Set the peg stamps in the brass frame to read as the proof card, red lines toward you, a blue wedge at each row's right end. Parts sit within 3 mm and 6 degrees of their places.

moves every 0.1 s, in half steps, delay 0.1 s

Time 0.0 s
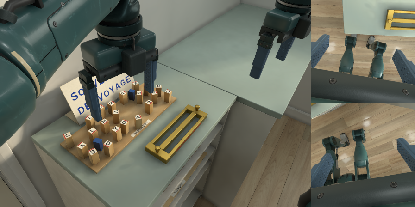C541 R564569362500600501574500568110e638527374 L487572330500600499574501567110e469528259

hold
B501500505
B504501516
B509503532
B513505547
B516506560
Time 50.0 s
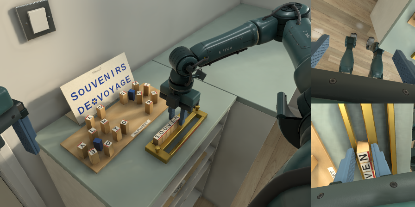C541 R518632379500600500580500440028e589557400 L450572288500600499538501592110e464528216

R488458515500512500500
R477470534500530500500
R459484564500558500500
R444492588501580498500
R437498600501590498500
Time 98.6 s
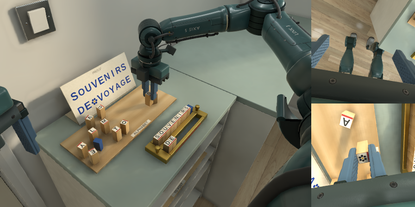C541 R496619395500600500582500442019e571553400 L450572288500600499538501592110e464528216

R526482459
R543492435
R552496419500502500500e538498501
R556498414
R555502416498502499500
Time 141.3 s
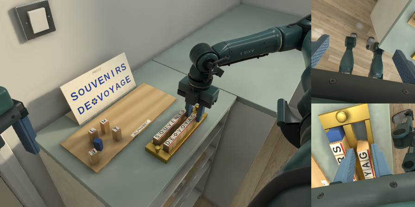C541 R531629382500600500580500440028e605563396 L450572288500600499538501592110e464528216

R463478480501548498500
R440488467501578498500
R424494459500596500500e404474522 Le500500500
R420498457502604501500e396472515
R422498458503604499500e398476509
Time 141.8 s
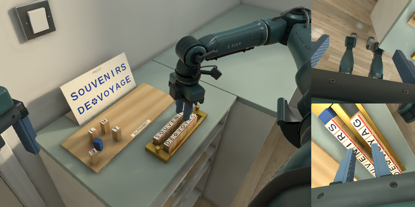C541 R519623375500600499539499408028e591559400 L450572288500600499538501592110e464528216

R422500456500604500500e402482500
R420500457502604501500e402482493
R419498459502604501500e404488488
R420498457502602501500e408490483
R421502455502604501500e407488474
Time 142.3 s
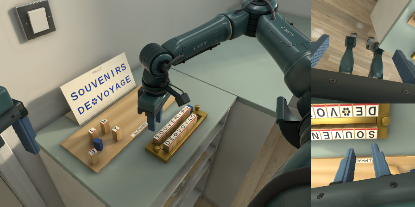C541 R498623364500600500449500414028e564554399 L450572288500600499538501592110e464528216

R421500455500604500500
R422498458501604503500
R422500458501604503500
R422500458502602501500
R422500458500600500500
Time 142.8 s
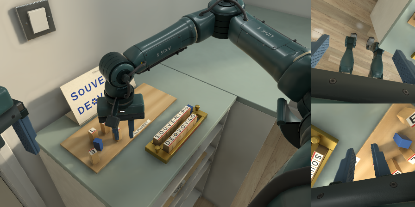C541 R477623352500600500400500492028e541552391 L450572288500600499538501592110e464528216

R425500459502596501500
R438500466501582503500e443494453
R456500475501558503500
R474498488499532502500
R491500497500514500500
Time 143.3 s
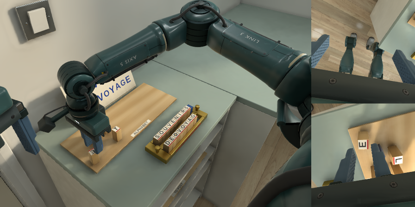C541 R460623342500600501423500564028e524552379 L450572288500600499538501592110e464528216

hold
hold
R501508498499500502500
R501518498499502502500
R503528499500504500500
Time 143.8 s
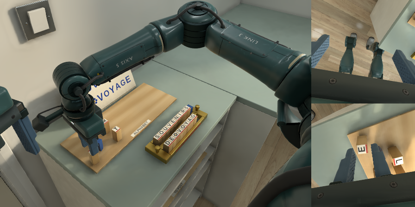C541 R459623341500600500427499569028e523552378 L450572288500600499538501592110e464528216

R501528498
R500524500
R500518500
hold
R500502500
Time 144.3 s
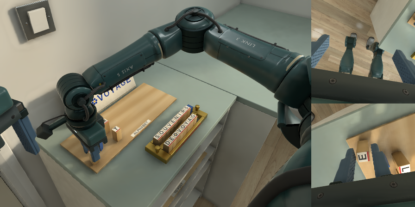C541 R459630341500600500429500570028e523555378 L450572288500600499538501592110e464528216

hold
hold
R500500500500500500487
hold
hold
hold
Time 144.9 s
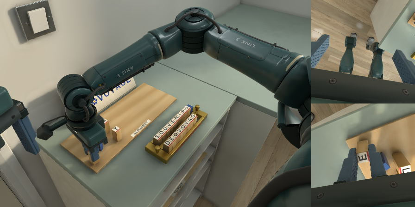C541 R459630341500600500429499570019e523555378 L450572288500600499538501592110e464528216

R500488500
R500464500
R500446500498490499500
R500440500498476499500
R507450503500452500500
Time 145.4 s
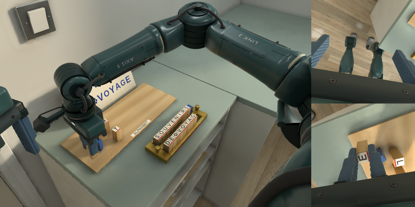C541 R459622341500600500425500566019e524552379 L450572288500600499538501592110e464528216

R521466512500424500500
R545480528501404498500
R571490544498396499500
R589496552498396499500
R597500555498396499500e594502556
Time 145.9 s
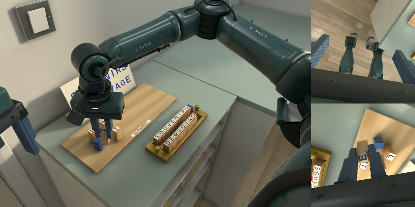C541 R471615348500600500400500495019e533550386 L450572288500600499538501592110e464528216

R593500554500398500500e597504549
R595500555501396498500e600508541
R595500555501396498500e604514535
R595502555499396497500e609516528
R593500554498398499500e613516519
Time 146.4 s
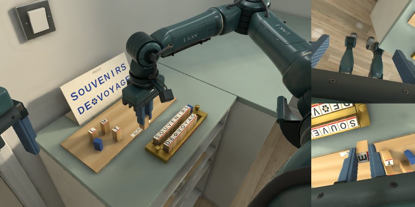C541 R496615363499600500446500416019e560552398 L450572288500600499538501592110e464528216

R593502554498398499500e614518508
R593502554498396499500
R593500554498396499500
R591502553500398500500
R589506552500400500500
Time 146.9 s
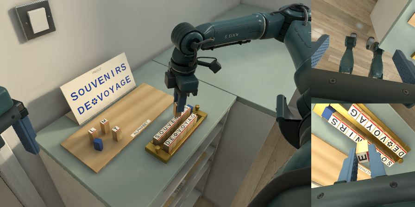C541 R520615378500600500536500407019e591558400 L450572288500600499538501592110e464528216

R574510542500418500500
R551514530500442500500
R528514517501466498500
hold
hold
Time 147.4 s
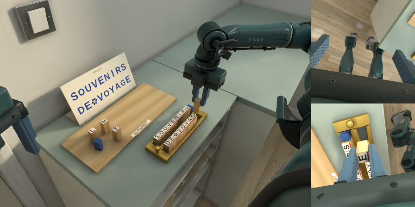C541 R535618387500600500580500440019e611564393 L450572288500600499538501592110e464528216

R500500500
hold
R500504500
R498510499
R498524499
R500538500
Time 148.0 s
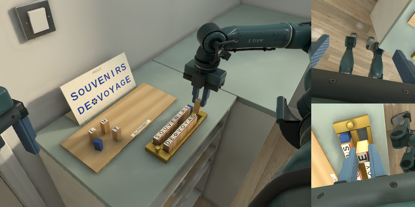C541 R535619387500600500580500440019e611564393 L450572288500600499538501592110e464528216

R500544500
R499542497
R499534497
R497526497
R497518497
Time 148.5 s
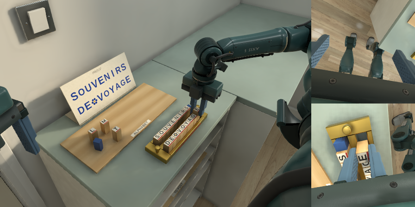C541 R535629386500600500580500440019e609564394 L450572288500600499538501592110e464528216

R496512499
hold
hold
hold
R500502500500498500510
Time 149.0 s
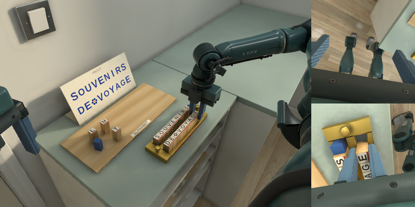C541 R534632386500600500580500440019e608563394 L450572288500600499538501592110e464528216

R499502502500498500509
hold
R500500500
R501486498
R501464498
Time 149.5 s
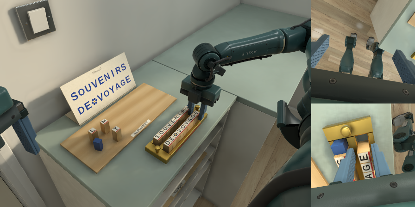C541 R534632386501600500581499441028e608563394 L450572288500600499538501592110e464528216

R493456497499508502500
R479464492500522500500
R456478481500548500500
R430488470503576499500
R414494462503592499500e396472527 Le498500499
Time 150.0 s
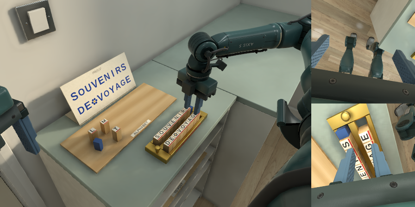C541 R528623383500600500563500422028e604562396 L450572288500600499538501592110e464528216

R408498459500598500500
R406498461502602501500
R408502459500600500500
R407500459502602501500
R410500460502600501500e400486488
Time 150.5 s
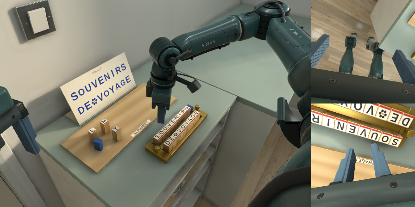C541 R503623372500600500478500402028e575557401 L450572288500600499538501592110e464528216

R408498459502600501500e397482479
R408498461502602501500
R408500461502600501500
R408500459501600503500
R410500460501598503500
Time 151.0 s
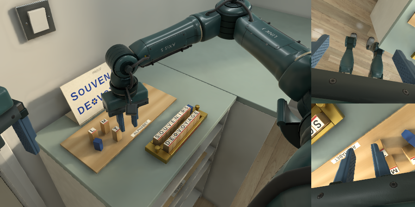C541 R479623361501600500409501458028e548554395 L450572288500600499538501592110e464528216

R412500461499596502500
R428498469500578500500e437498457
R449498477502556501500e455496466
R473500488502532501500e477496481
hold
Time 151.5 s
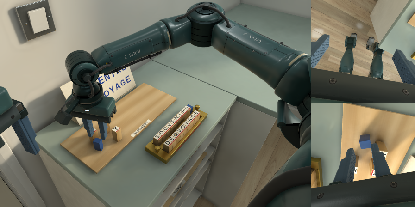C541 R461623352501600500403500526028e529554384 L450572288500600499538501592110e464528216

hold
hold
R500508500
R500518500
R500530500
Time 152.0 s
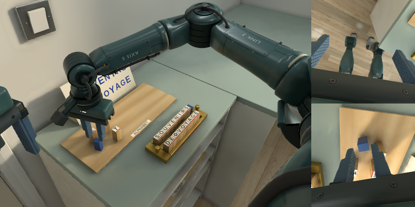C541 R460624352500600500404500528028e528554383 L450572288500600499538501592110e464528216

R500532500
R500528500
R500520500
hold
hold
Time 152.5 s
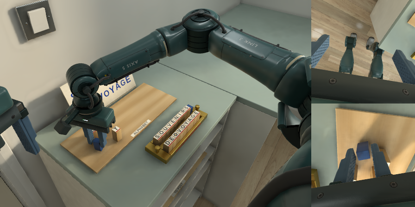C541 R460631352501600500404500528028e527557382 L450572288500600499538501592110e464528216

R500500500
hold
R500500500499500502487
hold
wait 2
R500496500
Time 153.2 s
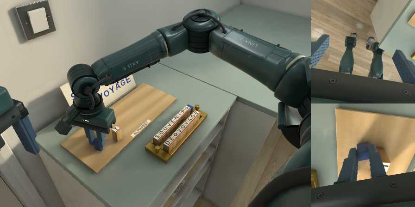C541 R460631352500600500404500528019e528557383 L450572288500600499538501592110e464528216

R500478500
R500454500500496500500
R500440500500484500500
R504442501501468498500
R516458508500440500500
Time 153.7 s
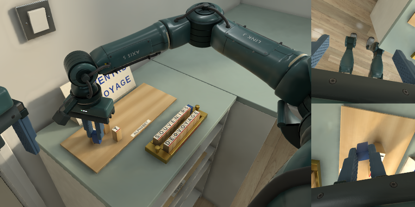C541 R460621352499600500402499520019e529554383 L450572288500600499538501592110e464528216

R536474518498414499500
R568488534498404499500
R596494546498402499500e589494552
R611496552498400499500
R612498550498400499500
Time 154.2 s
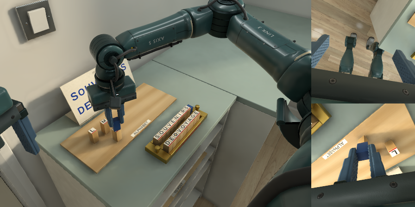C541 R476616360499600500417499444019e542551392 L450572288500600499538501592110e464528216

R613500553500398500500
R612502555500400500500
R611502552499400497500
R613502553499400497500
R611500552498400499500
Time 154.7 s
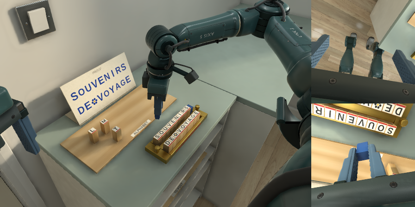C541 R506616374500600500494500400019e574555401 L450572288500600499538501592110e464529216

R610502554500400500500
R605504550500404500500
R598508545498410499500
R575512534498432499500
R547516524500456500500
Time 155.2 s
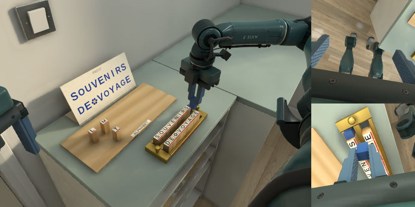C541 R533617388500600500571500430019e607563395 L450572288500600499538501592110e464529216

R521512512501478498500
hold
hold
hold
R499506497
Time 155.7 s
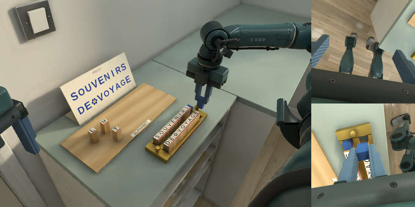C541 R538619390501600500580499440019e613564392 L450572288500600499538501592110e464529216

R499516497
R499532497
R498544499
R500544500
R500534500
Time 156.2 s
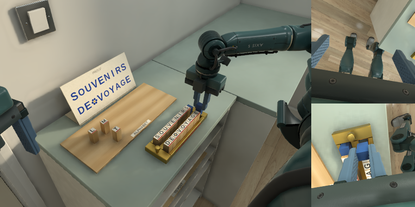C541 R537626390501600500580499440019e613564392 L450572288500600499538501592110e464529216

R500518500
hold
R500508500
hold
R500502500
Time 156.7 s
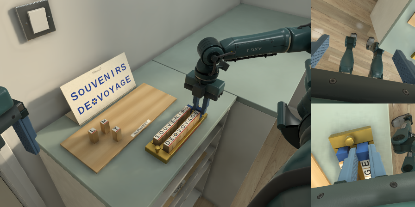C541 R537630390501600499580499440019e612563393 L450572288500600499538501592110e464529216

R500508500
R499514502
R499514502
R499514502502500501500
hold
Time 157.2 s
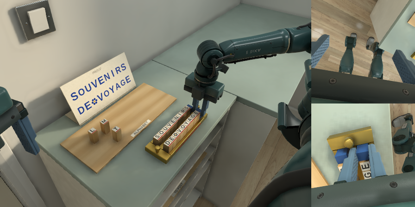C541 R537632389500600500580500440019e612563393 L450572288500600499538501592110e464529216

hold
hold
R499502502500500500510
hold
hold
hold
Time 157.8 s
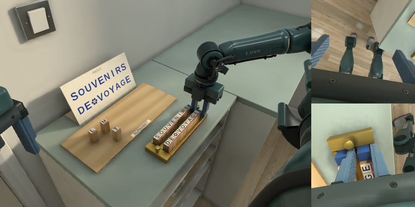C541 R537633390500600500580500440029e612563393 L450572288500600499538501592110e464529216

R501486498
R500464500
R500446500e508508495 Le498500499
R500434500
R502414505
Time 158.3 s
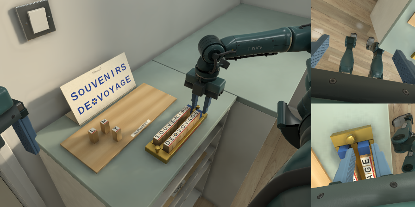C541 R537626390500600500580500440029e613564392 L450572288500600499538501592110e463529216

R511384515
R525386531
R541424551
R549464563e525518484
R550488566
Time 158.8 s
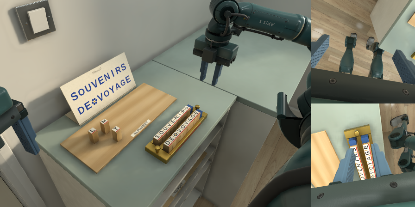C541 R542601396500600500580500440029e616565391 L450572288500600499538501592110e463529216

R542498554
R531500537
R518500522500500500500
hold
hold
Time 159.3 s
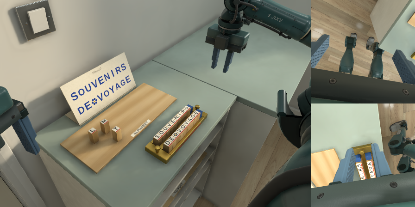C541 R552600408500600500580500440029e621568387 L450572288500600499538501592110e463528216

hold
hold
hold
R498500499
hold
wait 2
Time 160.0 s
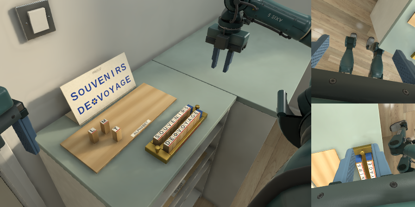C541 R552600409500600500580500440029e621568387 L450572288500600499538501592110e463528216

hold
hold
hold
hold
hold
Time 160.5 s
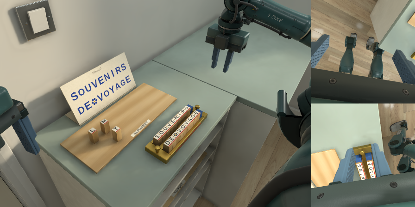C541 R552600409500600500580500440029e621568387 L450572288500600499538501592110e463528216

hold
hold
hold
hold
hold
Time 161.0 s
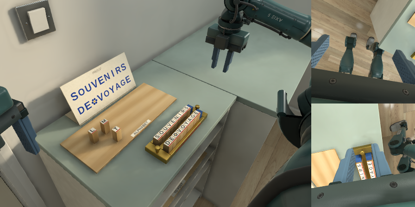C541 R552600409500600500580500440029e621568387 L450572288500600499538501592110e463528216

done
